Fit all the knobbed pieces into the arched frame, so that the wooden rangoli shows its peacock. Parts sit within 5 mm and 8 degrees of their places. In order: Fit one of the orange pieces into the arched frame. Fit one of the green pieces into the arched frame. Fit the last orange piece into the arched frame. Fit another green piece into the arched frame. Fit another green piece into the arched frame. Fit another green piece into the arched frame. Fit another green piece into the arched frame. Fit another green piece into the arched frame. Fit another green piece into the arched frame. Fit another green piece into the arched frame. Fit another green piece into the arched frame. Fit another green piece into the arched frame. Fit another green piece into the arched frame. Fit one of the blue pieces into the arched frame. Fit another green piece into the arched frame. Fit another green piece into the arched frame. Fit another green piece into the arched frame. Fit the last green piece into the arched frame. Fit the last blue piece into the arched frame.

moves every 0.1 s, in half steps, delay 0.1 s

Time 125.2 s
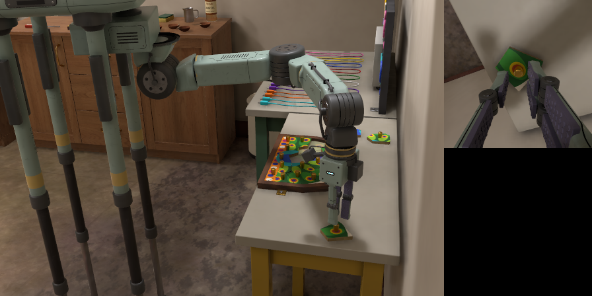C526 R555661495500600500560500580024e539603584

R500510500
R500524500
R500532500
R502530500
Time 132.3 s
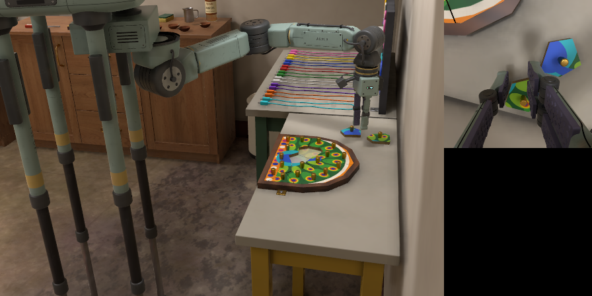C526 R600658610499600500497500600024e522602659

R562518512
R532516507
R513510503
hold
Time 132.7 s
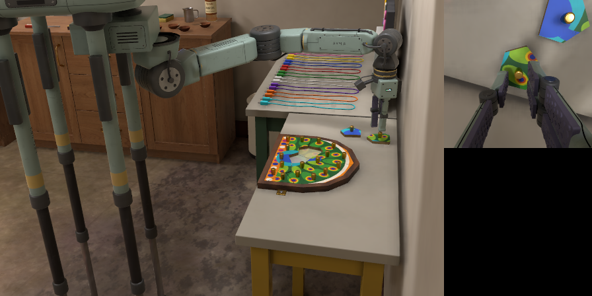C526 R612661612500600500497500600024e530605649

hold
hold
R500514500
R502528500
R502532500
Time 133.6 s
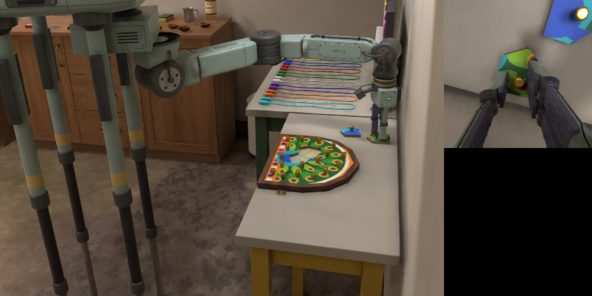C526 R612668612500600500497500600024e530608649

R500500500
R500500500500500500476
hold
hold
hold
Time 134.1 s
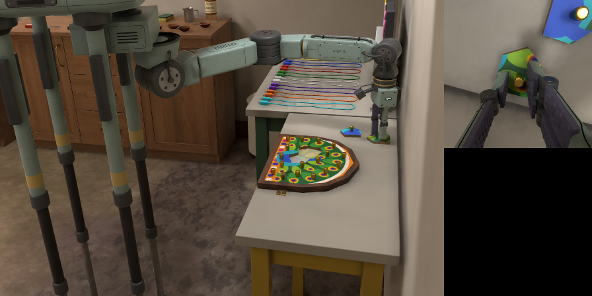C526 R612668612500600500497500600020e530608649

hold
hold
R500496500
R498474500
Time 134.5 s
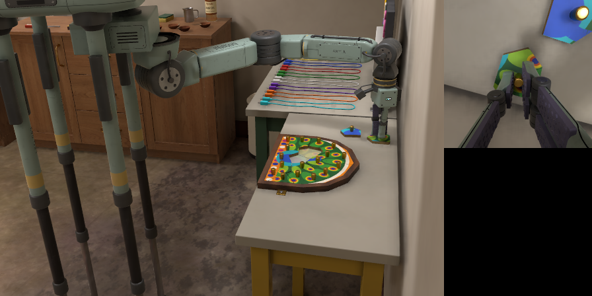C526 R612668612500600500497500600010e530608649

R493452497500502500500e497472503
R473448490500508500500e486466518
R447458482500514502500e477472532
R418476472500520502500e466488549
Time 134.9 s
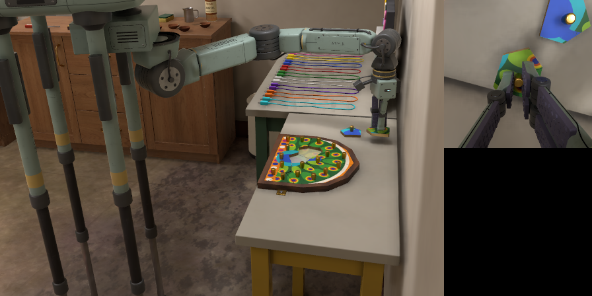C526 R608659610501600500500500600010e527602653

R397490462500526502500e458494557
R386500459498530502500e457500555
R384500459498530502500e461498546
R381500457498530502500e462500541
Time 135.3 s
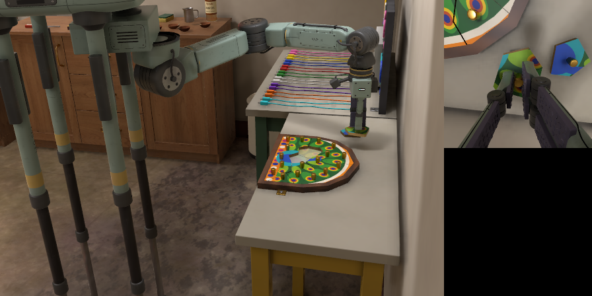C526 R590657604501600500517499599010e520602661

R384500459500530502500e470500531
R393502461501528504500e477498524
R406504466499524504500
R435514476498518502500
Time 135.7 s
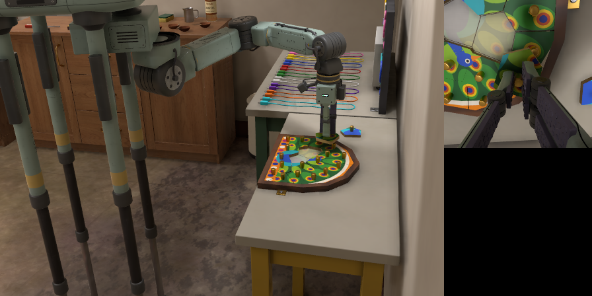C526 R566657595501600501537499593010e514601669

R460524485498510502500
R482526492
R495520497500502500500
R500510500
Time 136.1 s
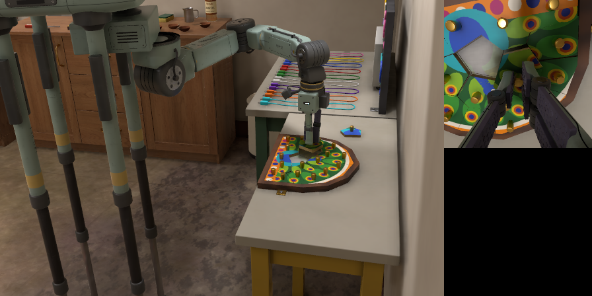C526 R556661591500600500545500589010e512604670

R500504500
hold
hold
R500502500500498500500
R500504500500494500500
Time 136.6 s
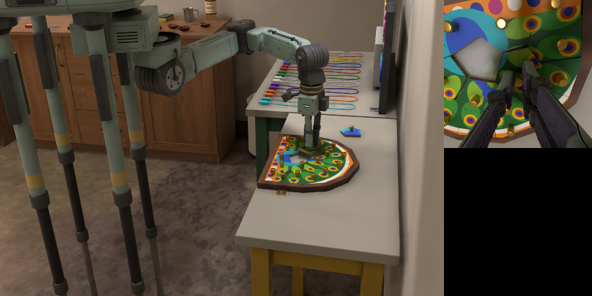C526 R556662591500600500545500589010e512604670

R500506500500494500500
R500508500
R500510500
R500510500
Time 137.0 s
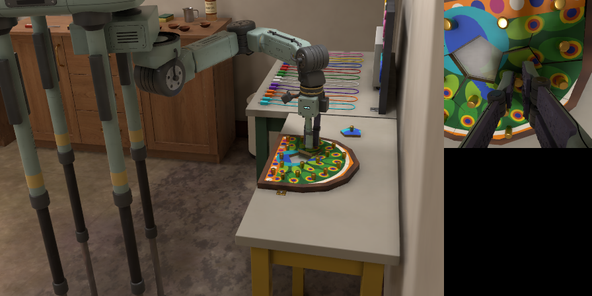C526 R556663591500600500543500590010e512605670

R500508500
R500506500
R500506500
hold
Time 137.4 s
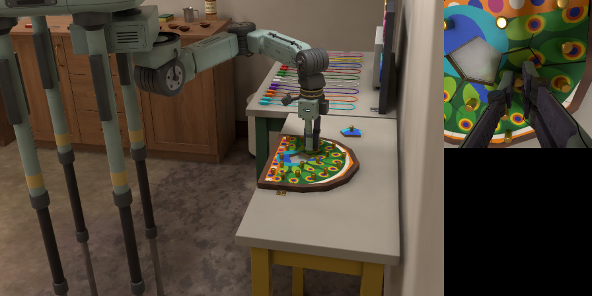C526 R556665591500600500543500590010e512606670

hold
R500500500500500500514
hold
hold
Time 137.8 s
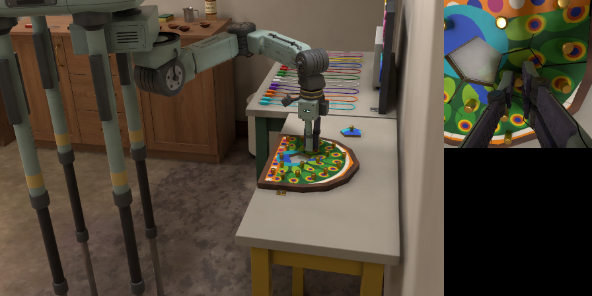C526 R556666591500600500543500590010e512606670

hold
hold
hold
R500496500
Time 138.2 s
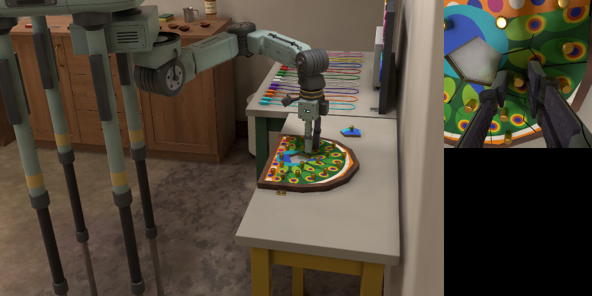C526 R556666591500600500543500590024e512606670

R500476500e498482500
R500458502500498500500e498470498
R511460512500492500500
R526474525500484500500
